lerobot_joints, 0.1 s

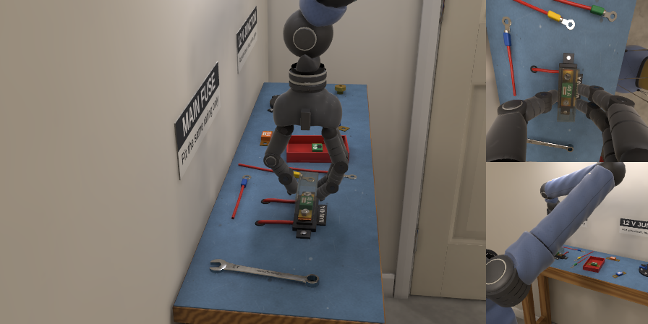R joints 123 19 -115 108 -68 26 -4, 700 0 62, -1 0 -100, -100 -3 1, 27, tips 0 -25 176, 15 25 178, -15 25 178. Torso joints 516. Camera 617 902 550, 19 -88 -44, -98 -19 -3
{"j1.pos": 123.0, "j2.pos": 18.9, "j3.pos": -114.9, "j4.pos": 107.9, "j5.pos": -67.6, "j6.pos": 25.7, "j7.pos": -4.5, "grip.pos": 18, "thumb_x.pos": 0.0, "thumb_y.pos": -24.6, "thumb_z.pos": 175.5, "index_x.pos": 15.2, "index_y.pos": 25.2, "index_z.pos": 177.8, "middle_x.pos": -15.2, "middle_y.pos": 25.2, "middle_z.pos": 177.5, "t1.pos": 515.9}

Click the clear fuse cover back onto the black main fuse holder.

{"j1.pos": 122.4, "j2.pos": 18.8, "j3.pos": -115.1, "j4.pos": 108.2, "j5.pos": -67.4, "j6.pos": 24.7, "j7.pos": -4.2, "grip.pos": 8, "thumb_x.pos": 0.0, "thumb_y.pos": 6.2, "thumb_z.pos": 160.8, "index_x.pos": 15.2, "index_y.pos": -0.1, "index_z.pos": 168.3, "middle_x.pos": -15.2, "middle_y.pos": -0.1, "middle_z.pos": 168.2, "t1.pos": 516.0}
